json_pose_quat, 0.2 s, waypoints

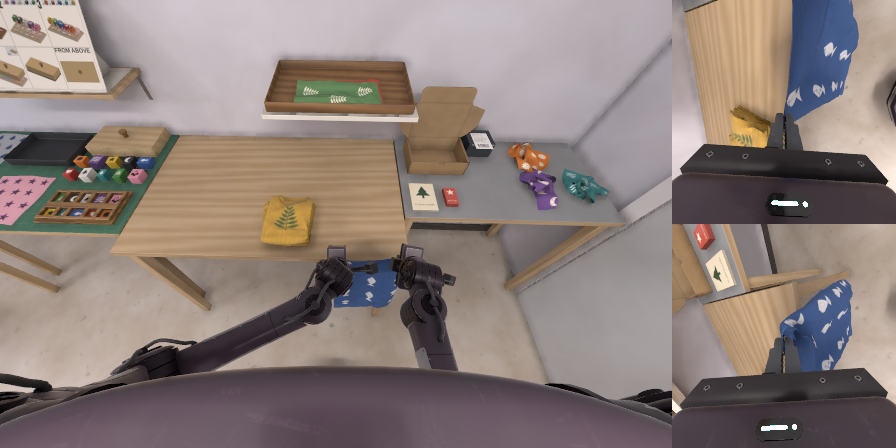R 476 -190 958, 61 -2 -79, -78 16 -60, 2. L 473 -8 953, 59 -5 -81, -81 0 -59, 2. Base. Head 0 55. Camera 126 0 1644, 57 0 -82, 0 -100 0
{"right": {"position": [0.476, -0.190, 0.958], "rotation": [0.238, -0.612, 0.723, -0.216], "gripper": 0.002}, "left": {"position": [0.473, -0.008, 0.953], "rotation": [0.201, -0.666, 0.678, -0.237], "gripper": 0.002}, "base": [0.000, 0.000, 0.000], "head": [0.000, 0.960]}

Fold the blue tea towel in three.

{"right": {"position": [0.475, -0.190, 0.945], "rotation": [0.243, -0.554, 0.772, -0.193], "gripper": 0.000}, "left": {"position": [0.472, -0.007, 0.942], "rotation": [0.196, -0.667, 0.680, -0.233], "gripper": 0.004}}
